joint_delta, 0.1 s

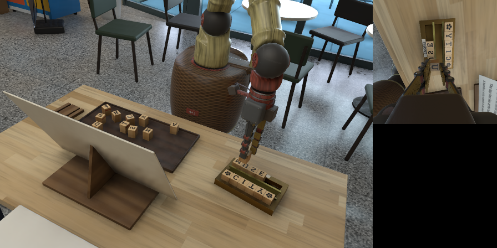R joints -31 21 29 76 0 54 -47, 580 326 115, 0 -1 -100, 98 -20 0, 25. Torso joints 177. Base. Camera 1265 405 668, -75 -30 -59, -42 90 7

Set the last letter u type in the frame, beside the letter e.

R463547484453504514529475
